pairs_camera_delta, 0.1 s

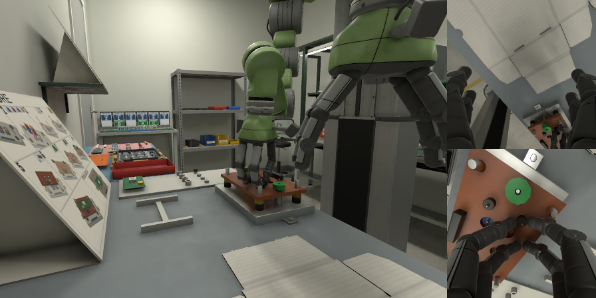R 72 70 559, -4 98 19, -58 13 -81, 13, tips 18 -14 146, 18 15 146, -18 8 145, -18 -8 145. L 165 10 277, 1 99 16, -98 -2 19, 126, tips 18 74 147, 18 -74 147, -18 -74 147, -18 74 147. Base. Camera 228, -1 -99 -16

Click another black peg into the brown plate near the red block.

R: position x=+0 y=-1 z=+1 rotation rx=+0.1 ry=+0.0 rz=+0.1 grip=+6 thumb thumb_x=+0 thumb_y=-3 thumb_z=+0 index index_x=+0 index_y=+3 index_z=+0 middle middle_x=+0 middle_y=+1 middle_z=+1 ring ring_x=+0 ring_y=-1 ring_z=+1 | L: position x=+0 y=+0 z=+0 | base forward=+0 left=+0 turn_left=+0.0
